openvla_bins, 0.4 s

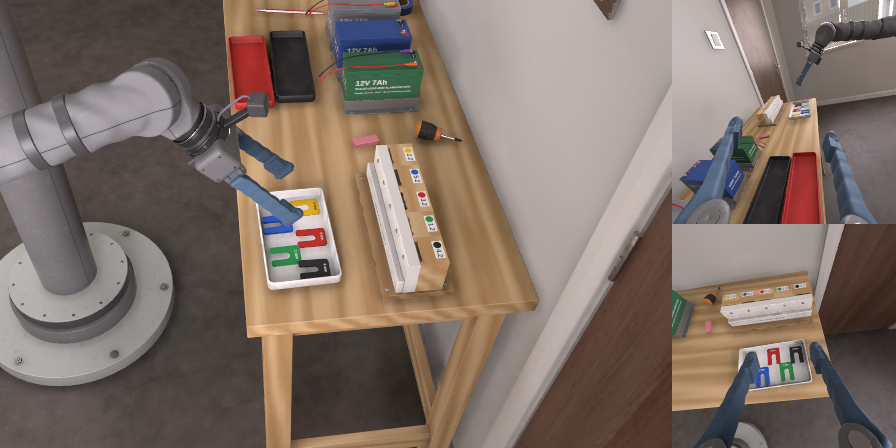R -75 -49 1021, 61 43 67, 18 75 -64, 80. L -188 -482 1330, 38 80 -47, -88 47 8, 124. Camera 914, 6 -65 -75

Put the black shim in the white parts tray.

120 121 124 129 134 124 164 128 128 128 128 128 128 255
